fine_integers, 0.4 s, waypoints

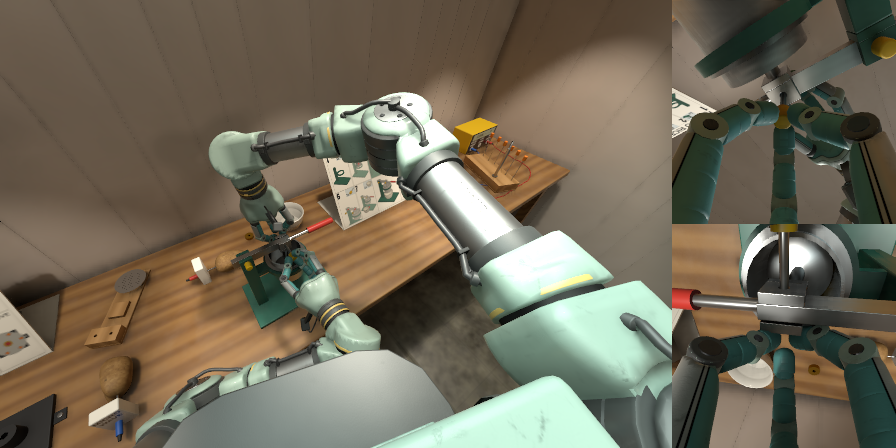R 560 -9 215, 9 -16 -98, 24 96 -13, 9, tips 0 -11 146, 11 7 146, -11 6 146. L 469 -37 207, 96 29 -3, -29 96 0, 8, tips 0 12 146, 12 -6 146, -10 -6 146. Base. Head -17 45. Camera 104 -25 682, 67 -21 -71, -29 -96 0
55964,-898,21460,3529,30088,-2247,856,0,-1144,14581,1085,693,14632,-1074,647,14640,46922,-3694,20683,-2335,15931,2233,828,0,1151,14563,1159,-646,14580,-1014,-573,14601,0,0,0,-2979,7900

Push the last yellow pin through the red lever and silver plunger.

55523,-972,21260,3550,30193,-2214,1007,0,-1453,14746,1166,571,14700,-1099,673,14656,49304,-2751,20683,-2344,15906,2273,847,100,-771,13445,-1227,824,12871,1301,788,13000,12,51,-4,-2976,7900
